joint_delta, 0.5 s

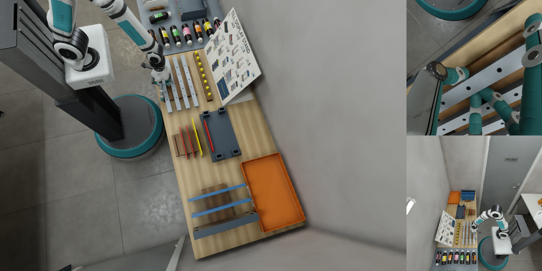R joints 17 21 136 0 23 -18, 405 -106 26, 1 0 -100, 100 0 1, 21, tips 0 -26 146, 98 -32 141, 6 13 145, -7 13 145, -101 -32 140. Torso joints 669. Base. Camera 426 -776 1026, 11 29 -95, 96 -26 3

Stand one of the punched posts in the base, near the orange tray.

R500445505500550499481t500527484i494502503m489480486r512480486l500500500 B500500500
